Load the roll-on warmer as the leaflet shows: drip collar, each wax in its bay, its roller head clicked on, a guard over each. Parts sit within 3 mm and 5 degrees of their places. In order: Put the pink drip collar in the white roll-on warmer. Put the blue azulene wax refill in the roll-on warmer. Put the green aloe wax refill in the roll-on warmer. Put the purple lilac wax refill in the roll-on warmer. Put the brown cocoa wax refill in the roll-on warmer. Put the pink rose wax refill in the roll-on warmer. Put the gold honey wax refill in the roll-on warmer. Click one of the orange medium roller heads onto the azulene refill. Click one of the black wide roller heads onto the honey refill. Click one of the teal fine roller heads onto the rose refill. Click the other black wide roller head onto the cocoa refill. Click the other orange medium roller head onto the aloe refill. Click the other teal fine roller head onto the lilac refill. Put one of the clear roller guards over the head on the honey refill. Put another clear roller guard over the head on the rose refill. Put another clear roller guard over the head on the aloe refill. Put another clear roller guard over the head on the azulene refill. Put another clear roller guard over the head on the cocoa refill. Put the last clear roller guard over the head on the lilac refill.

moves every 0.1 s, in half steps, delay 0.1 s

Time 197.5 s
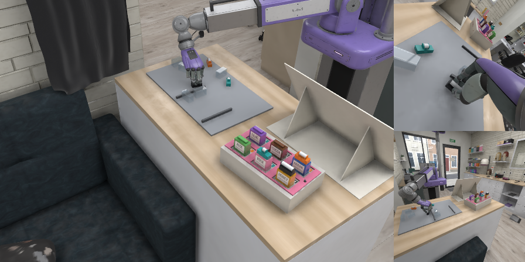C541 R505736609500600500546500411011t515533622i523560622m506559623r492532579l482532571e513682635

Ri500496499
hold
Rt500502500i500504501
Rt501507498i500502501m500497499r500499498l500500499
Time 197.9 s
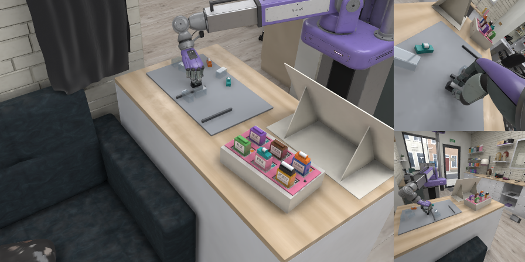C541 R505736609500600500546500411011t515533622i524557622m506560623r492532579l482532571e513682635

Rt502512496i499498499m500494497r500499496l501499497
Rt502513495i499495499m500493497l502499496
Ri499494499r500499496l502499496
Rt501511496r500499496l502499496
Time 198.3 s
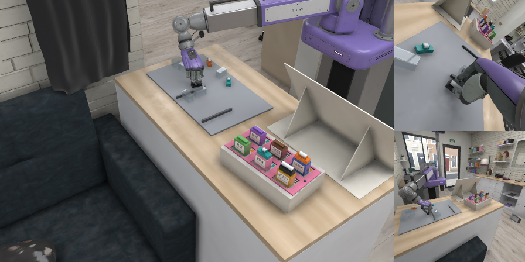C541 R505736609500600500546500411007t516537621i523560622m507558622r492531575l483531567e513682635

Rr500499496l501499496
Rt500511496r500499496l501499496
Rr500499496l501500497
R502488500r500499496l500500497
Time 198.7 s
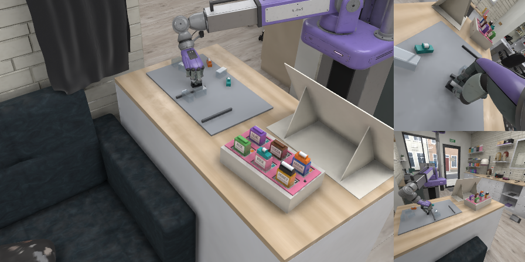C541 R505736609500600500546500411007t515536621i523559622m507558622r492530571l484530562e513682635

R502470498t501511496i499496499r500499496
R505448484500506500500r500499496l500501498
R511430461500516498500r500500496
R519430434500526500500
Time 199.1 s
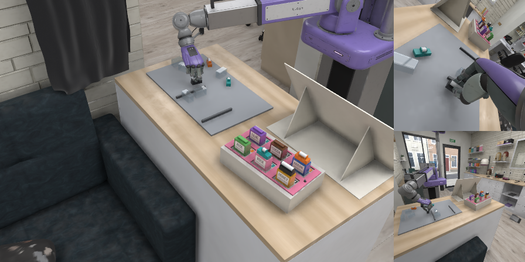C541 R505730608500600500545500411007t515536621i523559622m507558622r492528568l483530559e514677634

R526450412500534500500
R529468400500538500500r500500497l500500499
R531476394500540500500
R533480391498542500500
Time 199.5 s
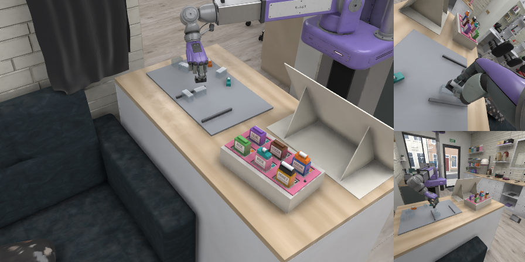C541 R510719589500600501521501402007t515536621i523559622m507558622r492529565l483531557e526667619

R535480391498542500500
R537480391498540500500
R540480389498540502500
R542480391498540502500
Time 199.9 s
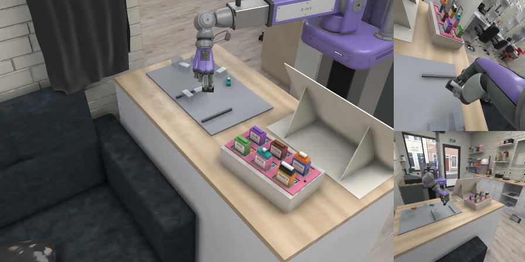C541 R517715566501600501492501400007t515536621i523559622m507558622r492529564l483531556e540664602

R546478390498538502500
R549478392498536502500
R551478396498534500500
R555478398498534500500
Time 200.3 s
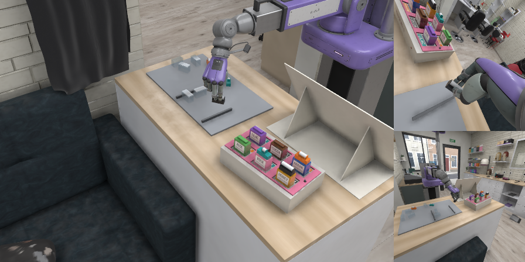C541 R525711546500600501469501405007t515536621i523559622m507558622r492529564l483531556e551661587

R559476400498532502500
R563476403498528502500
R568476409498524500500
R574476413498522500500
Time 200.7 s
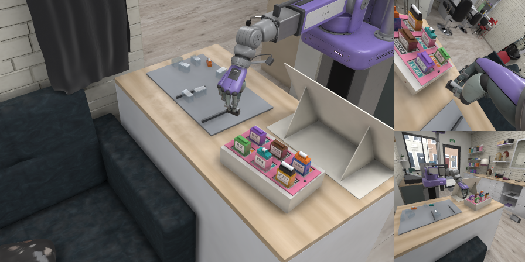C541 R537707525499600500449500414007t515536621i523559622m507558622r492529564l483531556e566658569

R580476414498520500500
R582478418498516500500
R583478420498516500500
R579482422500516500500
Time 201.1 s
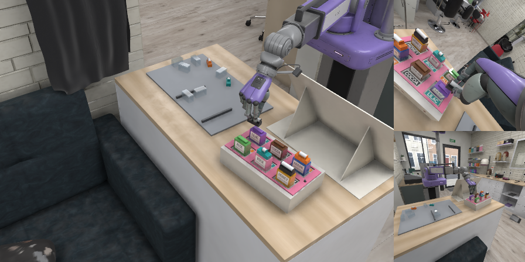C541 R555702505499600500436499423007t515536621i523559622m507558622r492529564l483531556e586653548

R575494427500514500500
R558512442498510498500
R534530470498506498500
R511530491
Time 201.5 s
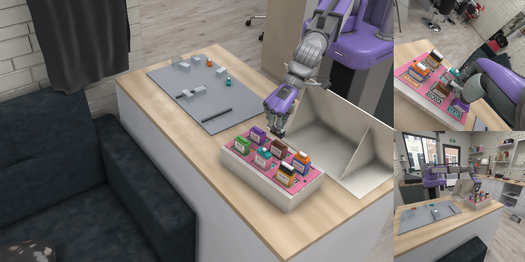C541 R569703491499600500429499429007t515536621i523559622m507558622r492529564l483531556e597655536

R502516502500500500500
hold
hold
R500498502
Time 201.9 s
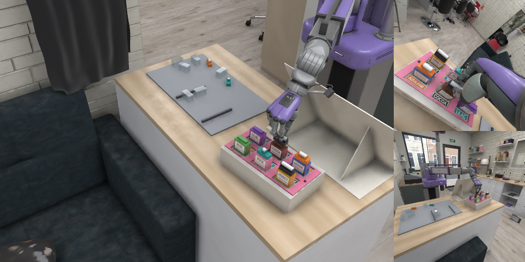C541 R569706491499600500429499430007t515536621i523559622m507558622r492529564l483531556e597657536

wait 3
R498496504
hold
hold
Rt500510496i500496499m499493497
hold
R500500502500502500500
R500502502
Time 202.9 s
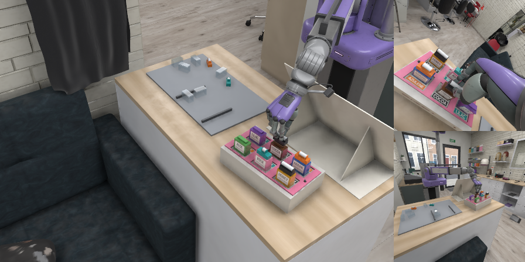C541 R569706491499600500429499430007t515536621i524559622m506558622r492529564l483531556e597657536

R498504502502504498500
R498506502
R500508502
R500508502
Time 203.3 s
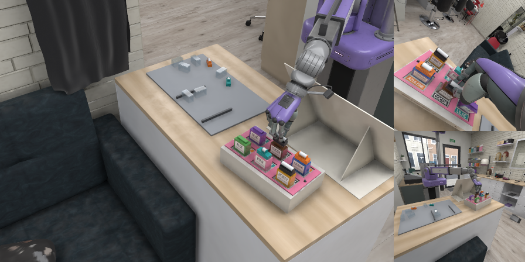C541 R569707491500600501427501431007t515536621i524559622m506558622r492529564l483531556e597658535

R500506504
R500506504
hold
hold
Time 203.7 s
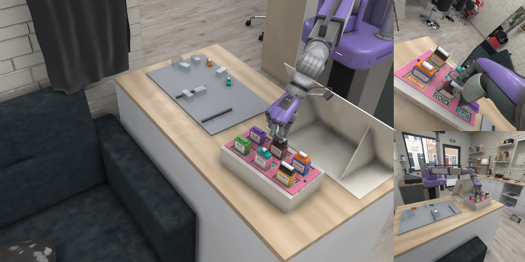C541 R569708491500600500427501431007t515536621i524558622m506558622r492529564l483531556e597659535

hold
R500504502t502518493i499493498m499491496l501500502
R500506502t503525489i498489497m499487494
R500512502t503525488i498488496l501500501
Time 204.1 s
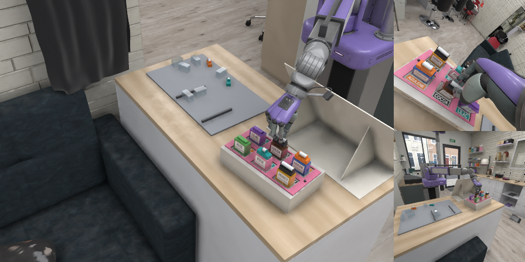C541 R569708491500600500427500431006t515537621i524558622m505558622r492529564l483531557e597659535

R500518502t503525488i498487496m500486494
R500524504
R500528504
R500532502t504527487i497488496
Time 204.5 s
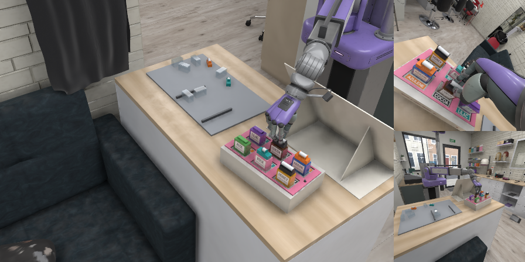C541 R569709491500600500427500431005t515537621i524558622m507558622r493529564l483531557e597660535

R500530502
hold
hold
R500516502
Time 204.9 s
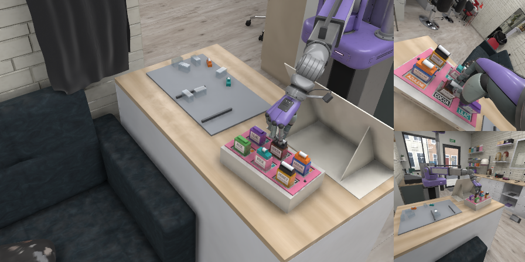C541 R569710491499600500427499431005t515537621i524557622m507557622r493529564l483531557e597661535

R500504502
R500494502
R500488502
R500484502
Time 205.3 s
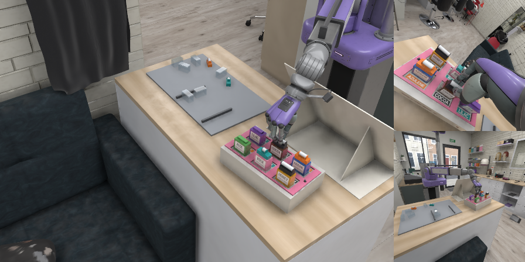C541 R569709491500600501427500431006t515537621i524558622m507558623r493529564l483531557e597660535

R500482502m498485492
hold
hold
R500496504
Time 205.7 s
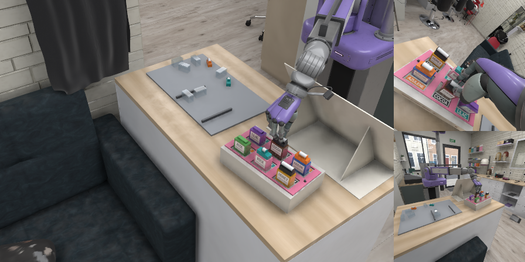C541 R569707491500600501427501431006t515537621i524558622m507558623r493529564l483531557e597658535

hold
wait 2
R500506502
R500512502
R500514502
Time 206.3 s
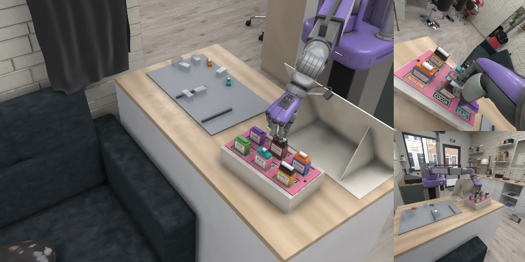C541 R569708491500600501427501431006t515537621i524558622m507558623r493529564l483531557e597658535

R500510502t503520491i498490497m498488495
Rt501507497i499497499m499496498r500500499
Rt500499500i500501500m501500500r500500501l500500501
Rm501501500r499500500l499500500
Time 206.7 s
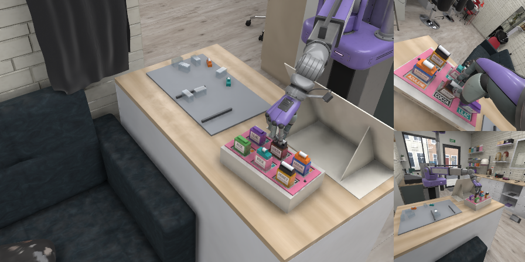C541 R569710491500600501427501431007t515536621i523559622m506558622r493529564l483531557e597660535

Ri500501500m501502500r500500499l500500499
Rt500500499i500501500m500502500r500500499l501500500
Rt500498500i500503501m500504500l501500500
Rt500494500i500507501m500508500r500500503l500500502
Rt500493501i500509501m499509501l500500509
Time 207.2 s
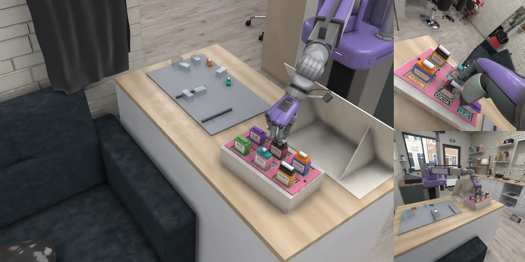C541 R569710491500600501427501431016t515532621i524563623m507563622r493528565l483530557e597660535

Ri500504500m499505500r499501508l500500507
Rt500498500m499501500l500502509
Rm500499500
R500494504r500501503l500501505
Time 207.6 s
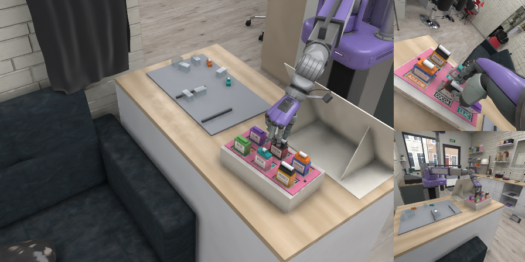C541 R569710490500600501427501431024t515528622i524567623m506568623r492530574l482531566e597660535

R499480508r500501503l500500504
R495466516500504500500t500498500i500502500m500502500r500501503l500501502
R487458541500516500500t500497500i500503500m500503500l500501502
R481456568500526500500
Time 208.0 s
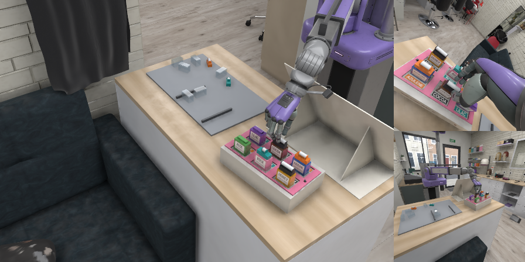C541 R568705494500600501424501435027t515526622i524569623m506569623r492531577l482532569e597656538

R474460588500534500500
R471468596500536500500
R471472596500536502500
R474476588500534502500
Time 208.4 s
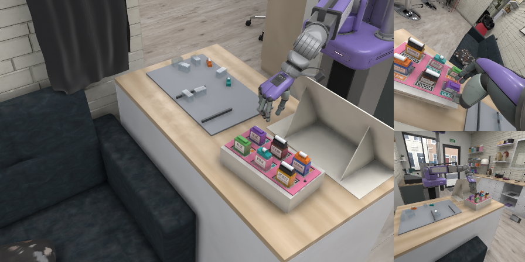C541 R562698512500600500411500455030t515525622i524570623m506570623r492531578l482532570e597650551

R481480570500528500500
R485486547502520500500
R492492527
hold
